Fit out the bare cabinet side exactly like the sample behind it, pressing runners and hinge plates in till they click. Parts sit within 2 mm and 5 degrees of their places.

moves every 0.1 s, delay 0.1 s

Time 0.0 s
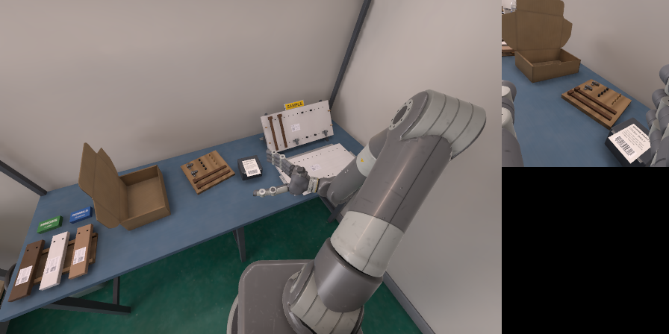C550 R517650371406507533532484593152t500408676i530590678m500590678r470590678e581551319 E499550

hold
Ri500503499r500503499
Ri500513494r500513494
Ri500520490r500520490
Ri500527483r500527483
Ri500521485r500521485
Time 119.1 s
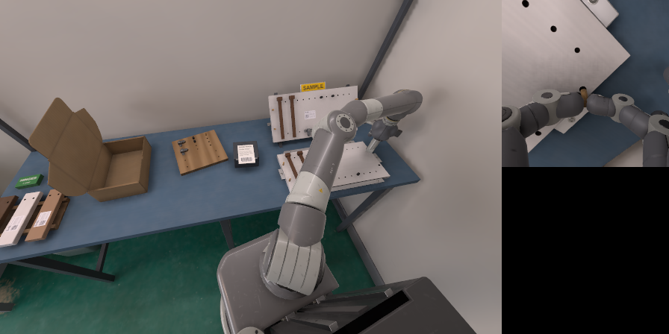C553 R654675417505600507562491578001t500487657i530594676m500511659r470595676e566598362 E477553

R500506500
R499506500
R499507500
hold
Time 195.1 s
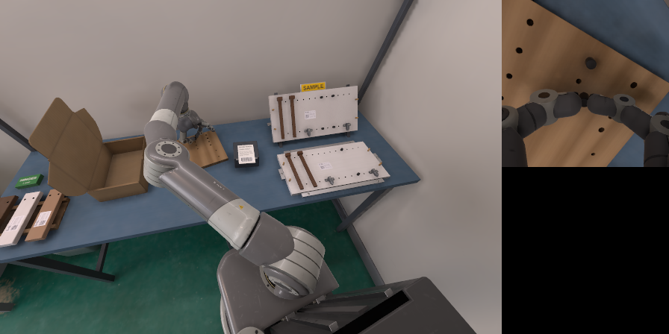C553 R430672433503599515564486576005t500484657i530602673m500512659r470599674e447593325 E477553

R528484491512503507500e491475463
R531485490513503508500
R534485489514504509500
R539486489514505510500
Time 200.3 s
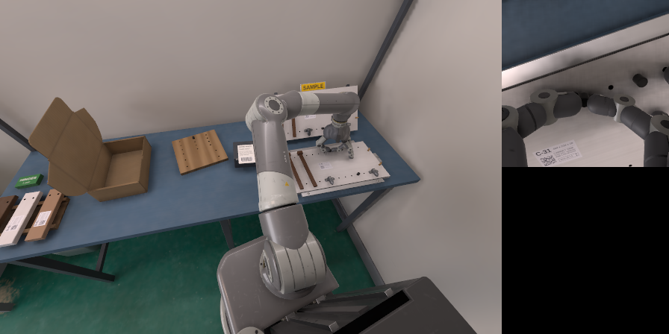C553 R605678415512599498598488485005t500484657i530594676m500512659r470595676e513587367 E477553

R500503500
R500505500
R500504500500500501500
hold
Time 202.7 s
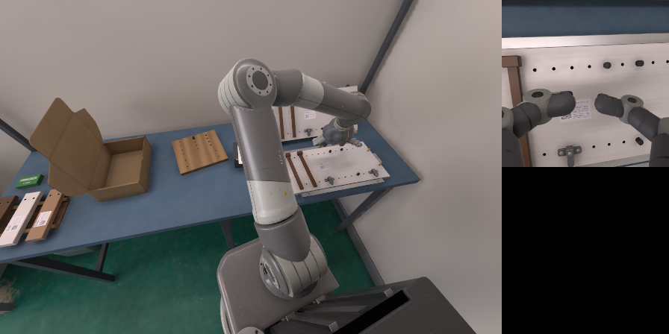C553 R590654403511593536598484511019t500477658i530624657m500520660r470625657e500554345 E477553

R469474482510486496500
R468475483508486496500e494469448
R467478485506486496500e486481456
R466479487504486496500e474495469
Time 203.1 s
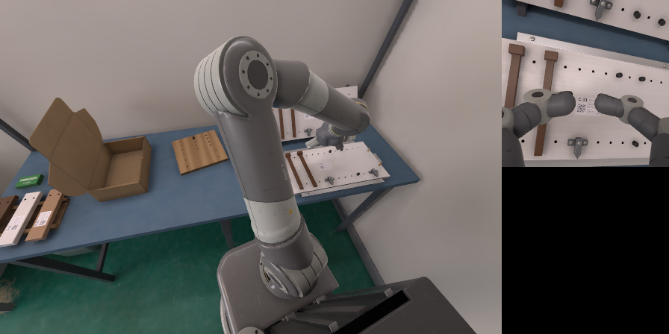C553 R576642395507585552592475529019t500477658i530624657m500520660r470625657e496536321 E477553

R465479487503486496500e463507478
R460478487502485496500e453517482
R455476487502483495500e449523480
R452475488502482495500e457518471
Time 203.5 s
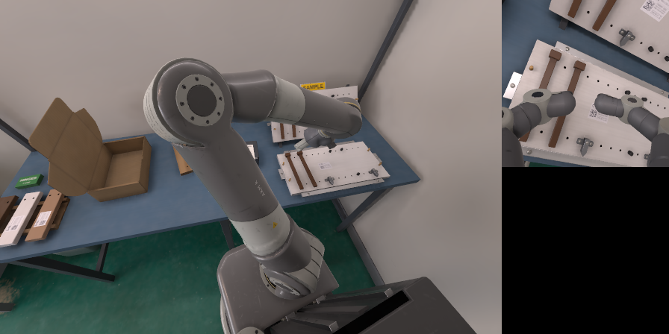C553 R559632389501582557582466547019t500477658i530624657m500520660r470625657e480538308 E477553

R451476488501482495500
R451477489500482495500
R449479490500482495500
R448484492500481495500
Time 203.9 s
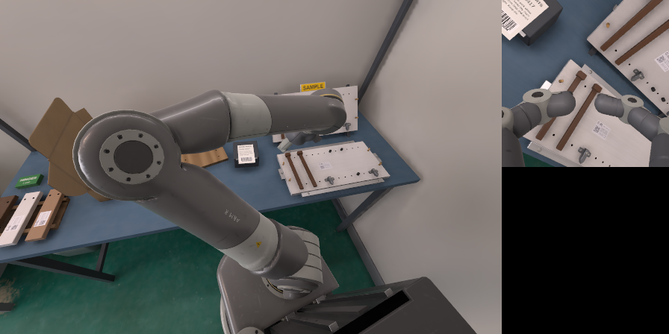C553 R538622384493581558563459566019t500477658i530624657m500520660r470625657e464545292 E477553

R447488494501481494500
R448492496501481494500
R448497498502481494500
R449503501503481493500
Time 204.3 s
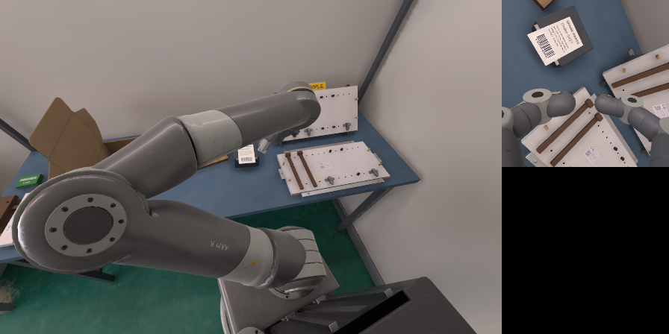C553 R515618381484581556537452579019t500477658i530624657m500520660r470625657e456550275 E477553

R450508503504481493500e495508475
R451513505504482493500e500503478
R452517507504482493500e499504484
R453522510505482492500e495508491
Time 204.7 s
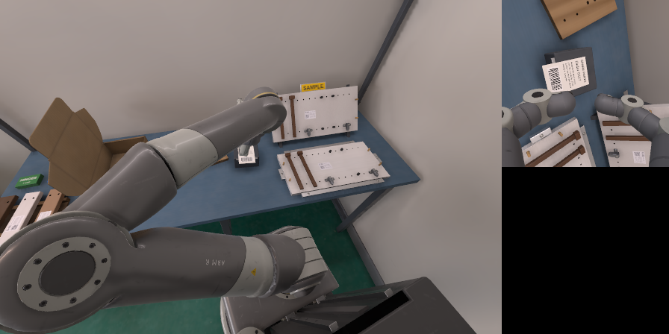C553 R492622382478580555508445583019t500477658i530624657m500520660r470625657e454554263 E477553

R453527512506483492500
R456530514506484492500
R458532516505484491500
R458533518505484491500
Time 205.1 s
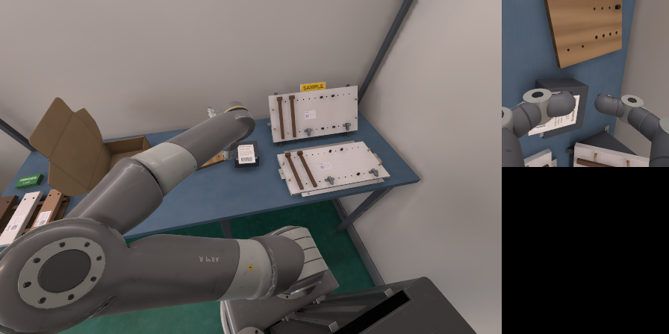C553 R472634388474579556479439577019t500477658i530624657m500520660r470625657e450559261 E477553

R458532520504484491500
R459531522503484490500
R461530526501484490500e484522527
R462528529499483490500e486521534
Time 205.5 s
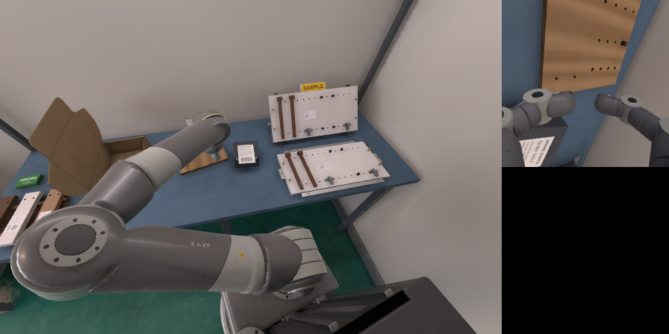C553 R454648397473581553452441565019t500477658i530624657m500520660r470625657e444566268 E477553

R464525532497483489500
R468521535495484490500
R473518537493485490500
R478514538492487491500e502516555
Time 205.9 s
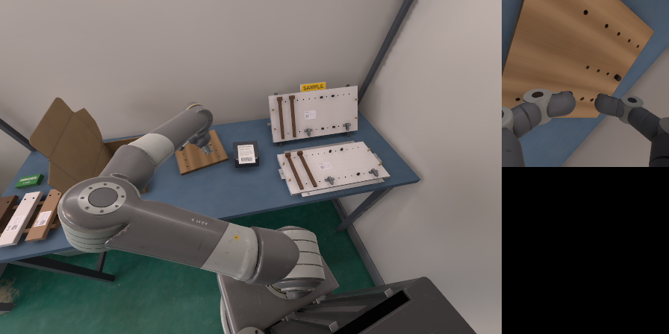C553 R438659411475588541428455553019t500477658i530624657m500520660r470625657e440574285 E477553

R481510538491488492500e506518556
R484508535490489493500e511517557
R487508532490490494500e515517555
R488508530491491494500e518519553
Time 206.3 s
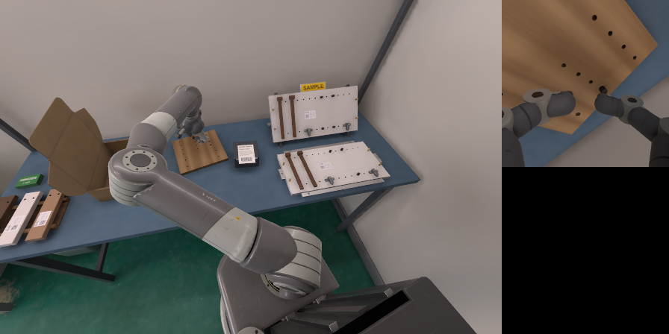C553 R430664426482596523414473544019t500477658i530624657m500520660r470625657e442582309 E477553

R490509526492492496500e519521547
R491510523493493497500
R491510521494493497500
R493512516495494498500
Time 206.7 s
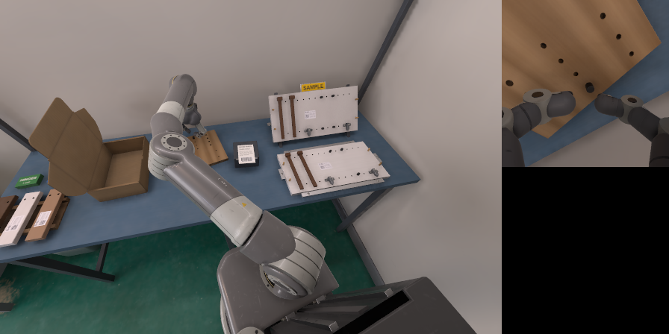C553 R426668437488599509408485536019t500477658i530624657m500520660r470625657e451591331 E477553

R496513510497497500500
R497509504499498501500
R498502501500499501500
hold
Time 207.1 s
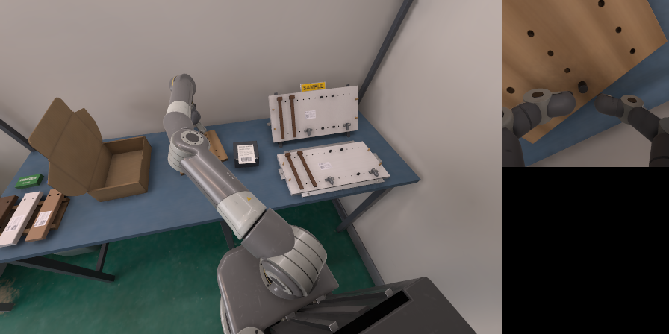C553 R424672440489599504406488532019t500477658i530624657m500520660r470625657e458599342 E477553

hold
R499504500
R499509501
R500512501
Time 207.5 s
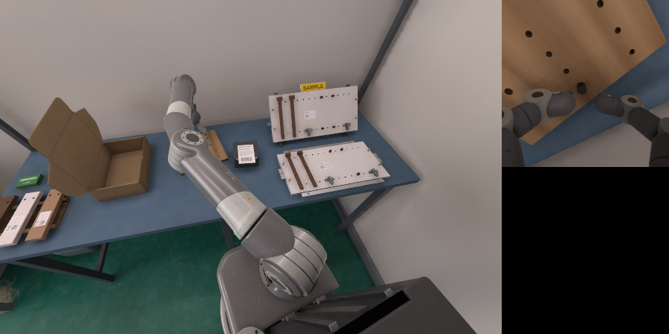C553 R423673440488599504406488532019t500477658i530624657m500520660r470625657e458599342 E477553

R500512500
R500511499
R500509500
R500505500
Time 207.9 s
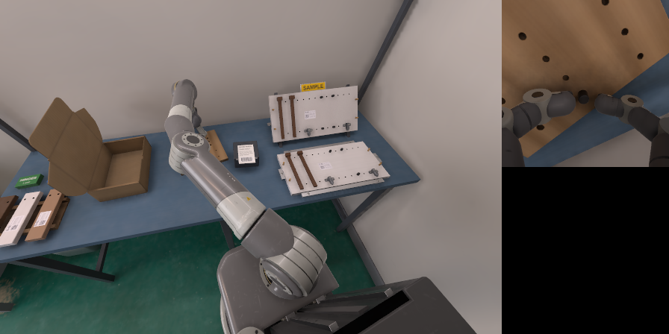C553 R424679440488599504406488532019t500477658i530624657m500520660r470625657e458601343 E477553

hold
Rt500504500m500496500
Rt500505500m500495500
Rm500495500
Rt500503500m500495500
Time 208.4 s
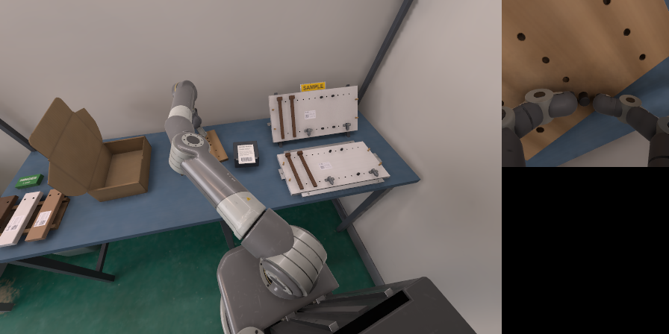C553 R424679440488599504406488532013t500480658i530624657m500517660r470625657e457602343 E477553

Rt500503501m500495500
Rt500499500m500499499
Rt500502498i500497503m500493496r500498502
Rt500507495i500493506m500486491r500494505
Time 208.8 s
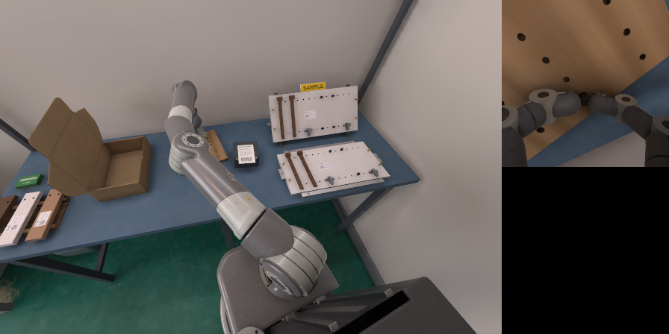C553 R423679440488599504406488532008t500483658i530624657m500514660r470625657e457602343 E477553

Rt500510494i500493506m500483489r500492506
Ri500492506m500485491r500492506
R501500501t500511494i500492506m500484491r500492506
Ri500492506r500492505
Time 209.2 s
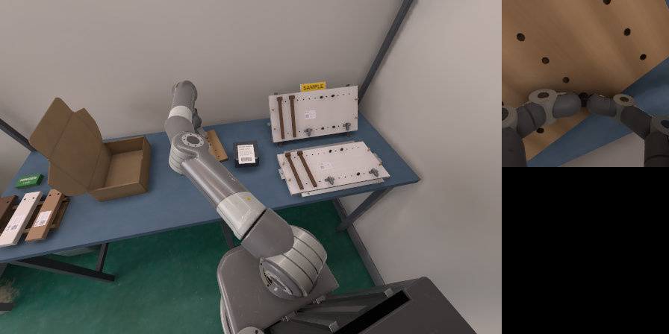C553 R424679440488599504406488532005t500483657i530616664m500512659r470616664e457602343 E477553

Ri500492505r500492505
R500499500i500492505m500483491r500492505
R501493500i500493504r500492505
R502485499501501500500i500492504r500492505
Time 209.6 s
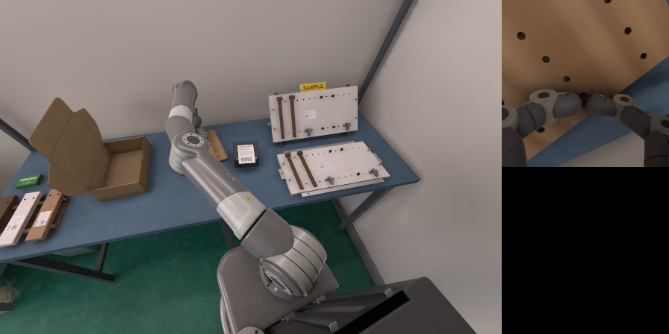C553 R424679440488599504406488532005t500483657i530606671m500512659r470606671e458602343 E477553

R508480497504504502500r500492504e487483481
R515478495507507504500i500495503r500494503
R519478493509508505500i500495502r500496502
R523479493510509506500
